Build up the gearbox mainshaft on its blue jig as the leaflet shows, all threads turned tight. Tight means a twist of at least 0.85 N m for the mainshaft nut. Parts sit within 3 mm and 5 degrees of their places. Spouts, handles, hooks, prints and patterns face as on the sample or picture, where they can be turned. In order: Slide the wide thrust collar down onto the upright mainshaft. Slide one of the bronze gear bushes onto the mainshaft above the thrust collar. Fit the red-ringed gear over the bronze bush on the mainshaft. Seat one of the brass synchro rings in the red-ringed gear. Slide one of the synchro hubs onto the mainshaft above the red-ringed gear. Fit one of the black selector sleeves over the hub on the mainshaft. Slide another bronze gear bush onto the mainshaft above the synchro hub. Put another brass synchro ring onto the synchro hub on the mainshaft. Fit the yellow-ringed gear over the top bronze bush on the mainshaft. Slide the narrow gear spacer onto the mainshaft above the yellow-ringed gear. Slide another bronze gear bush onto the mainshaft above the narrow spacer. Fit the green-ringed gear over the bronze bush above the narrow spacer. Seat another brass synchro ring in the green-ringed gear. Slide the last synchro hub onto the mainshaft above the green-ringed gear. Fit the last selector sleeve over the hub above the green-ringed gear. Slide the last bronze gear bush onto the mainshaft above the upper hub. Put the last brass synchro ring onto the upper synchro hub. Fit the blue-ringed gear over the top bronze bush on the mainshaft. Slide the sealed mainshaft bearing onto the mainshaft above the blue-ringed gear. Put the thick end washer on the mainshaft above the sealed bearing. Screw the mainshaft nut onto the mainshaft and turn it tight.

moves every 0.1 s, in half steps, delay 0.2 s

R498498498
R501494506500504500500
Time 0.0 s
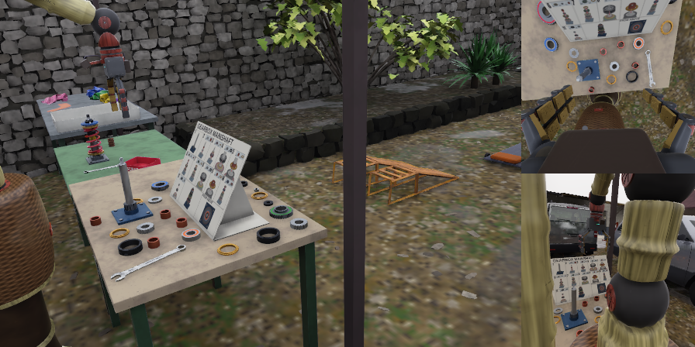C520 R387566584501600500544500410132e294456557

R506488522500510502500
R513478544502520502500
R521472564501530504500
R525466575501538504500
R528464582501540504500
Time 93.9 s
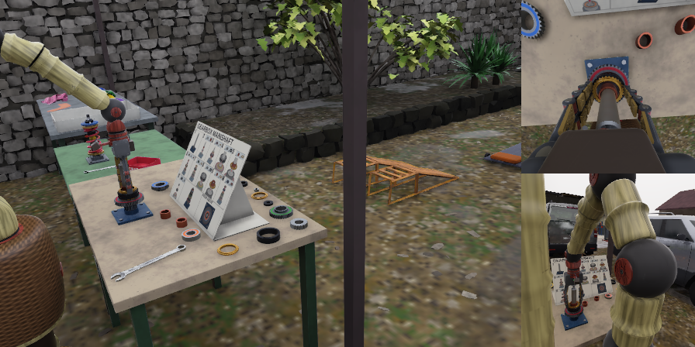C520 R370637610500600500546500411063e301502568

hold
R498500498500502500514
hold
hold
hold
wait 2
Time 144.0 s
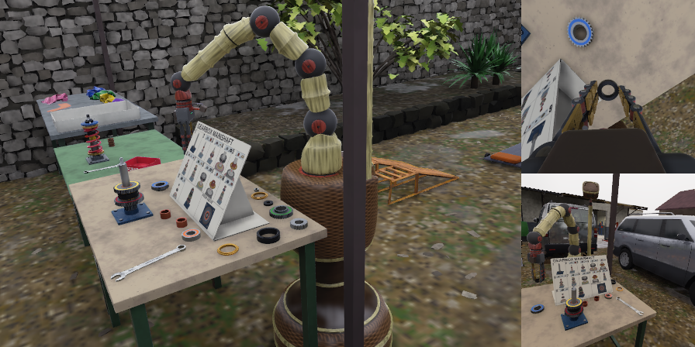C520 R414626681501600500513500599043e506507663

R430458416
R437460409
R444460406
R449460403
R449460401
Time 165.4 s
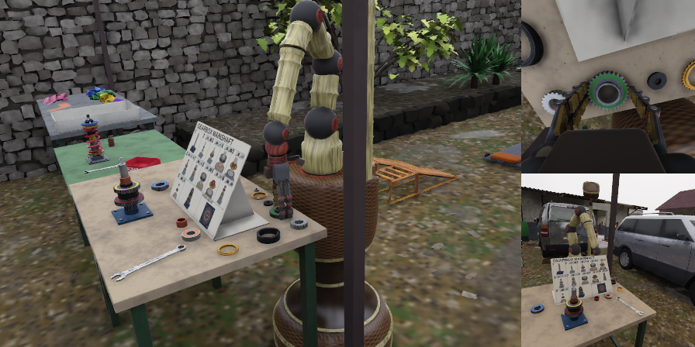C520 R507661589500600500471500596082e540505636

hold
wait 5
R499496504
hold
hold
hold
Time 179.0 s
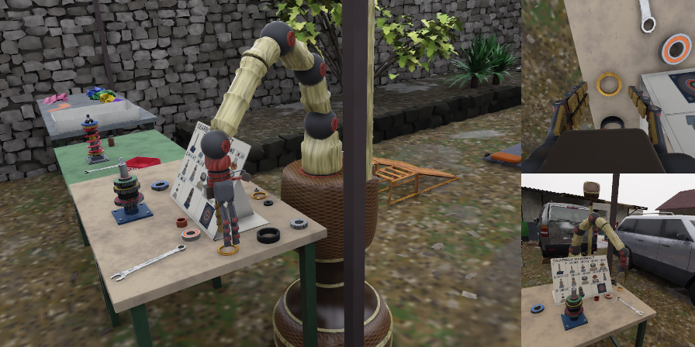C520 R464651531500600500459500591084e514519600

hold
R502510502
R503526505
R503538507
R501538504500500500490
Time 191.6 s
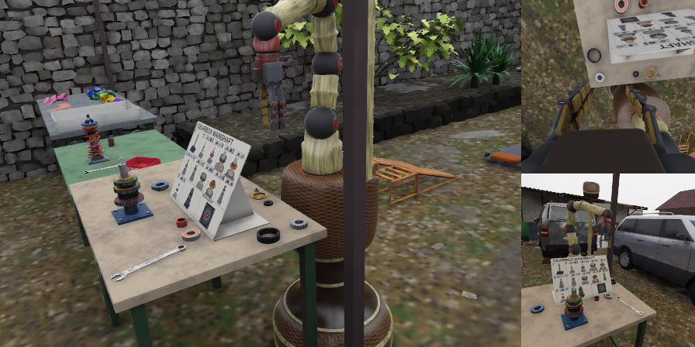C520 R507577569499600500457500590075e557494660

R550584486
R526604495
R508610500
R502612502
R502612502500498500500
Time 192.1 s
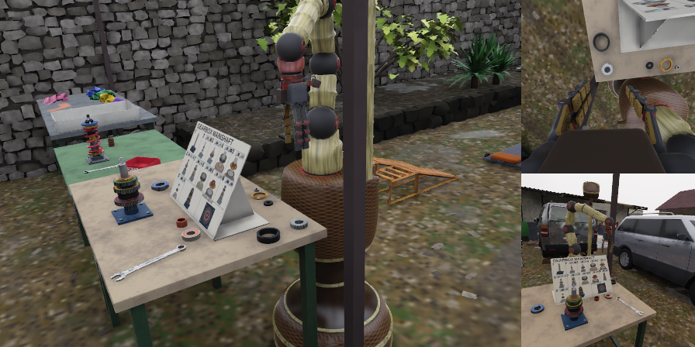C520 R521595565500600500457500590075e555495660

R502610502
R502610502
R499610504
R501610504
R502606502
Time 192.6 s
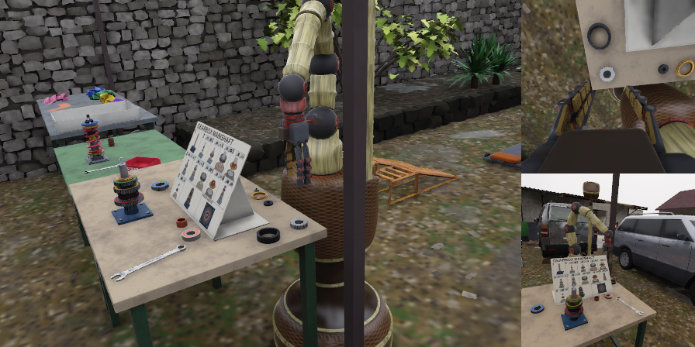C520 R521624565500600501457499590075e551497648

R500598502
R500574502
R500550502
R502522502
hold
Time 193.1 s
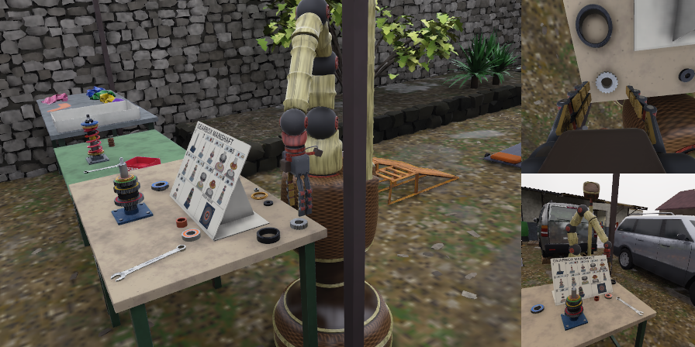C520 R521648565500600501457499590075e545502632

R500496502
hold
hold
hold
hold
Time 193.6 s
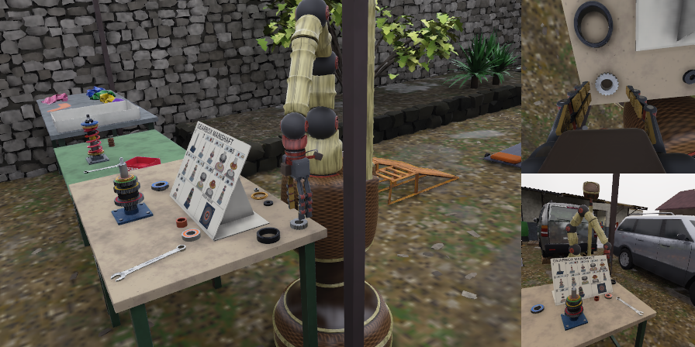C520 R521650565500600500457500590075e544503630

R499498504
hold
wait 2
R502510500
R502524498
R502534498
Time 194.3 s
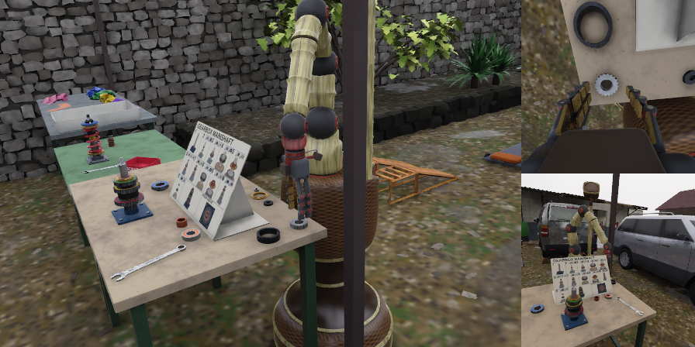C520 R521650565500600500457500590075e544503630

R500534498498500500491
R500528502
R501520504
R502510502
R502502502
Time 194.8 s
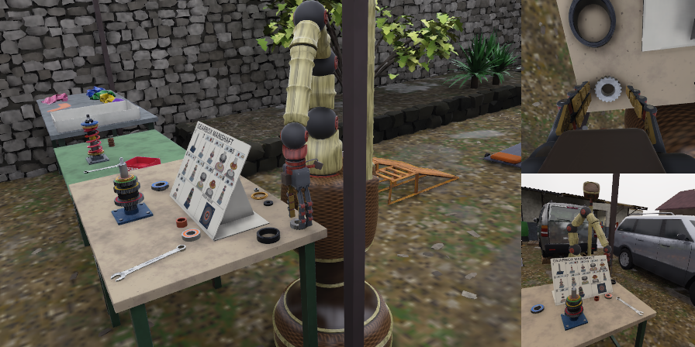C520 R521658564500600500457500590075e542506624

hold
R502496502500500500460
R500496502500500500460
R500496502500500500460
R500496502500500500460
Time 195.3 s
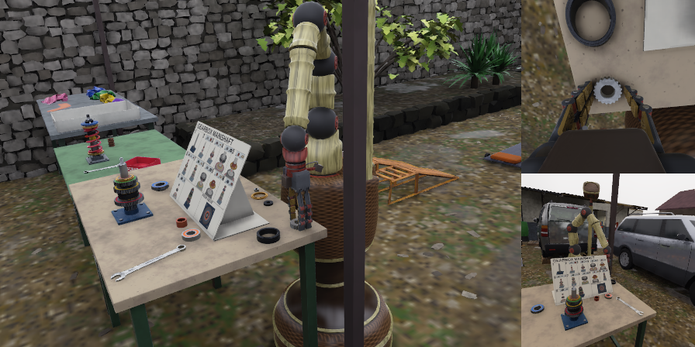C520 R521660564500600500457500590062e542507623

R502496502500500500490
R502498502500500500490
R502498502500500500490
hold
hold
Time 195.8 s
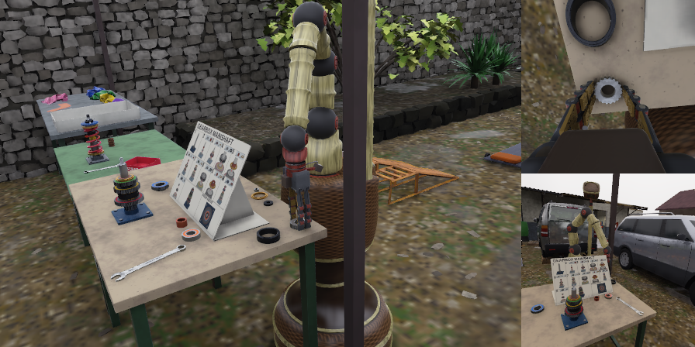C520 R521660564500600500457500590056e542507623

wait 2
R502478502
R500456502
R500424502
R500402502
R500386500
R500382500
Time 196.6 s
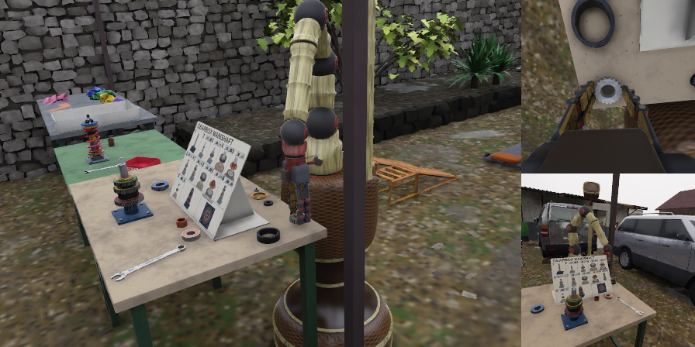C520 R521653565500600500457500590056e544504628

R498382500
R493382492
R480390477
R466402460
R447430440
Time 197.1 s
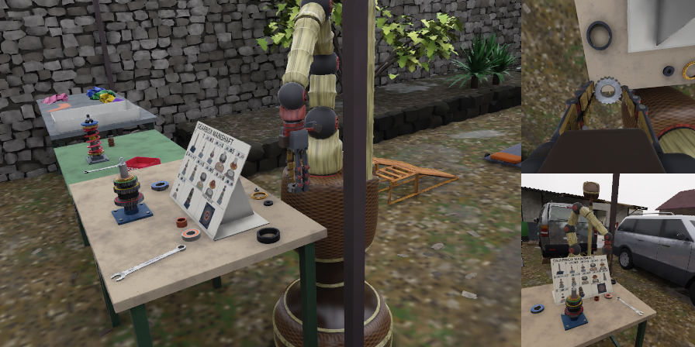C520 R521624564500600500457500590056e550497646

R434454427
R425476421
R418482423
R410486442
R401486465
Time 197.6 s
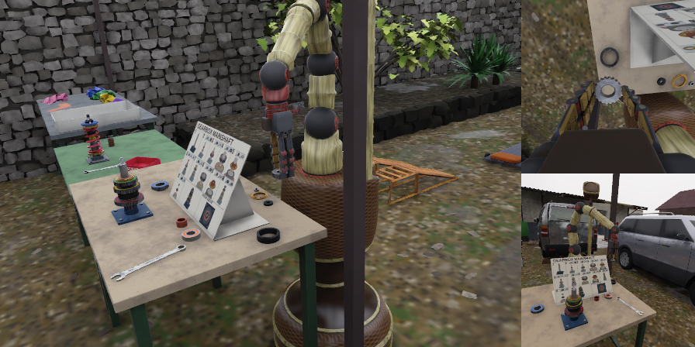C520 R507609548501600501457500590056e545497635

R396486500
R394486529
R397486550
R402488559
R405488564
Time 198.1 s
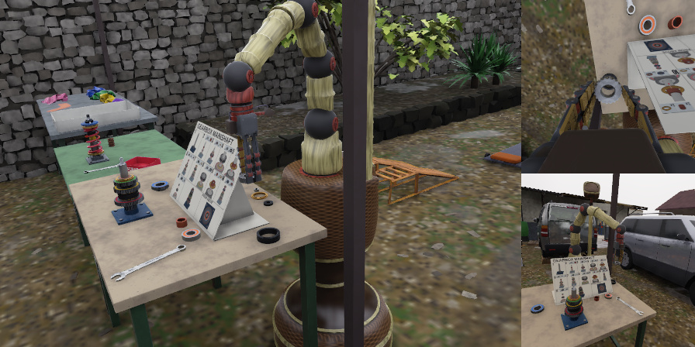C520 R482606541501600500457500590056e534500624

R405488564
R405488564
R405488564500500502500
R403488563
R402488565
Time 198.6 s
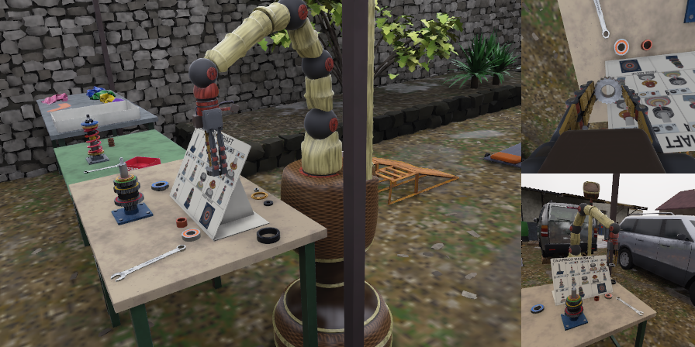C520 R457604556501600500457501590056e526501626

R404490566
R405488564
R405488564
R405488564
R403488563
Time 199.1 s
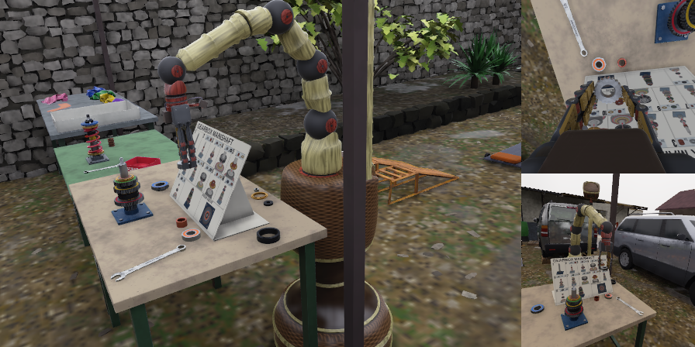C520 R434603569501600499457501590056e515504628

R403488561
R405488562
R405490562
R405488562
R405488562
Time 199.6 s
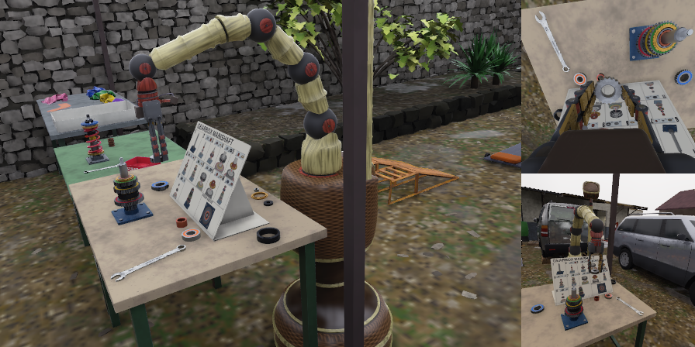C520 R407600586501600500457501590056e500510629

R405488562
R405488562
R408490558
R417494554
R445508537
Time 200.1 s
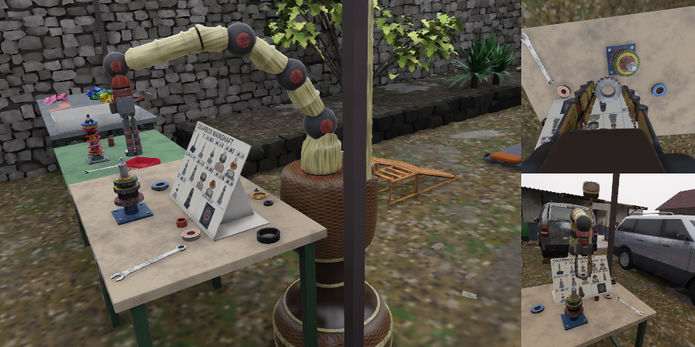C520 R382598601501600500457501590056e482520632

R474518519
R495514505
hold
hold
hold
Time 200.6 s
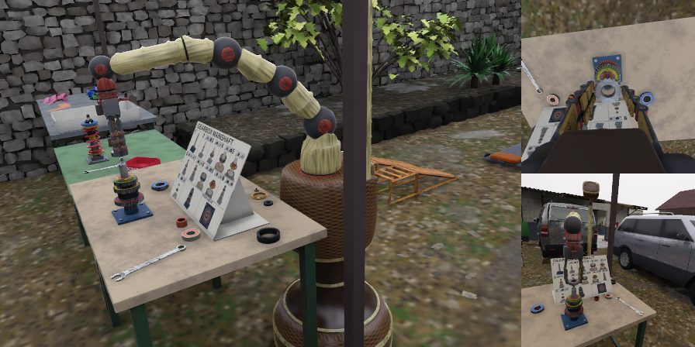C520 R368601609500600500457500590056e471529634

hold
R505498497
hold
hold
hold
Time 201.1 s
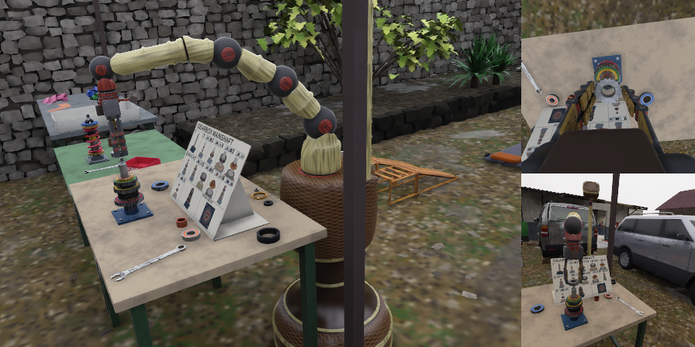C520 R368601609500600500457500590056e471529634

hold
R504510499
R504524499
R504532499
R502528500
R504526501
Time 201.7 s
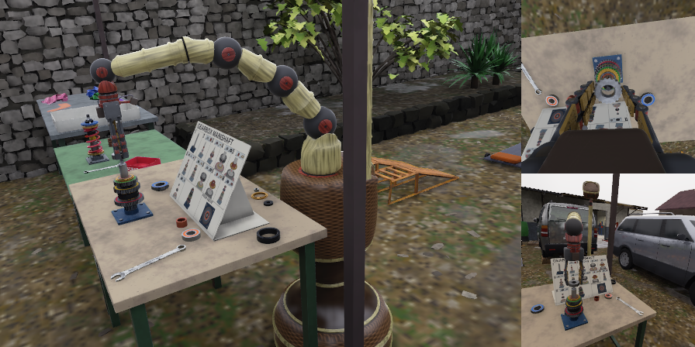C520 R369604609500600500457500590056e471529633

R504526501
R504536501
R504550499
R502548498
R502534498
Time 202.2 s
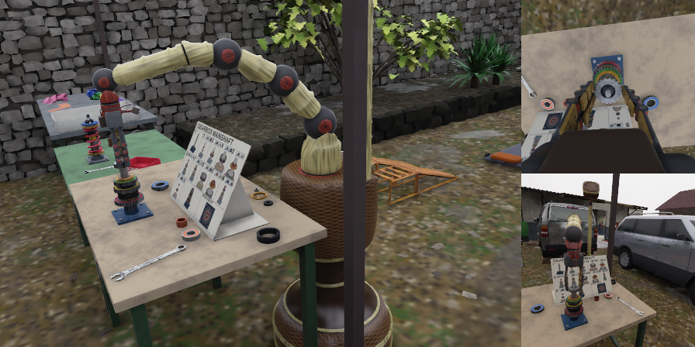C520 R369612609500600500457500590056e471531633

R504522499
R502522498
R502520498
R502516498
R504512499
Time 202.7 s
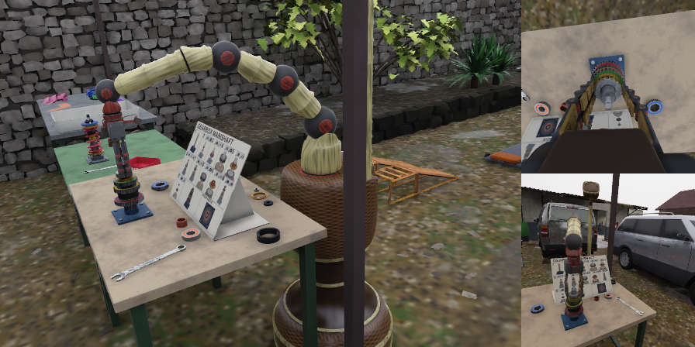C520 R369621609500600500457500590056e469533633

hold
hold
R504504499500500498513
R504500499
R504498499
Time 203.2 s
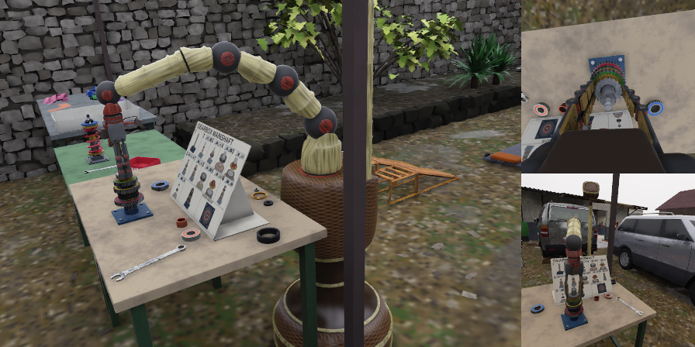C520 R369621609499600500457500590056e469533633

hold
hold
hold
hold
hold
